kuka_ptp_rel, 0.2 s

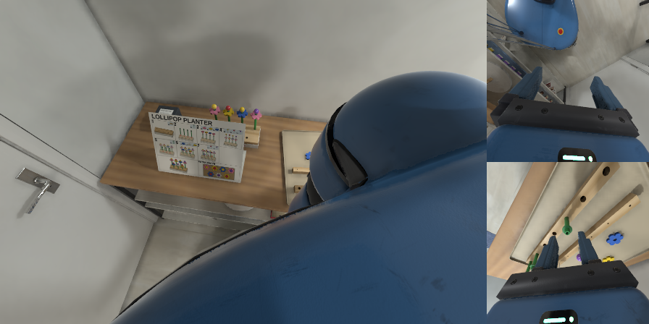R joints 80 -8 121 0 -103 -2, 136 -542 125, 3 -17 -98, 98 19 0, 40. L joints -1 -52 143 0 -92 0, 137 215 113, 0 0 -100, 0 100 0, 94. Torso joints 755. Base. Camera 84 -38 864, 41 -29 -87, -58 -82 0

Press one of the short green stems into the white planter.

R: PTP_REL {A1 -0.19, A2 -0.60, A3 -1.76, A4 -0.04, A5 2.36, A6 0.18}
R: GRIP(29.6)
L: PTP_REL {A1 0.08, A2 0.01, A3 -0.01, A4 0.00, A5 0.01, A6 -0.08}
